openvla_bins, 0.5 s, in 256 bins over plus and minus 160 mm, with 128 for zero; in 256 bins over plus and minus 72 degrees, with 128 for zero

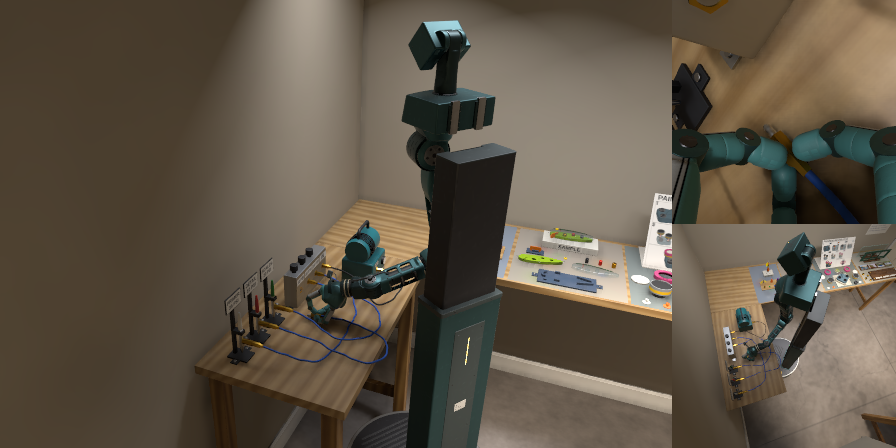R -74 311 1868, -60 66 45, 78 62 11, 9, tips 0 -7 132, 14 8 136, -13 7 136. Base. Camera 1930, 1 -90 -43

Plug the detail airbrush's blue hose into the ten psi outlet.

131 101 123 130 131 132 0 128 128 128 126 128 127 129 128 127 128 128 128
